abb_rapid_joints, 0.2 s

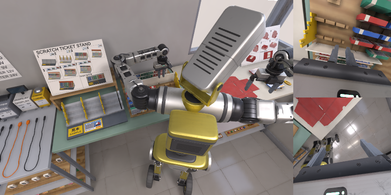R joints 25 104 -5 125 -68 100 -147, 285 -373 277, 0 0 -100, 0 -100 0, 110. L joints 90 43 -88 101 91 -92 88, 449 178 163, 0 0 -100, -50 87 1, 23. Torso joints 456. Base. Camera -371 97 852, 64 16 -75, 20 -98 -3
T_ROB_R: MoveAbsJ [25.2,103.6,-4.8,124.9,-67.6,99.6,-146.8], vmax, fine, tool0;
T_ROB_R: g_MoveTo 110.0;
T_ROB_L: MoveAbsJ [90.3,43.0,-88.1,101.2,90.6,-92.3,88.2], vmax, fine, tool0;
T_ROB_L: g_MoveTo 22.8;
Set_torso [455.9];
Set_base [0.0,0.0,0.0];

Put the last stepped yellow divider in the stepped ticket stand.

T_ROB_R: MoveAbsJ [25.2,103.7,-4.6,124.8,-67.4,99.7,-146.9], vmax, fine, tool0;
T_ROB_L: MoveAbsJ [90.5,33.0,-88.8,91.5,90.4,-91.4,88.3], vmax, fine, tool0;
T_ROB_L: g_MoveTo 24.2;
Set_torso [454.8];
Set_base [0.1,0.0,0.0];
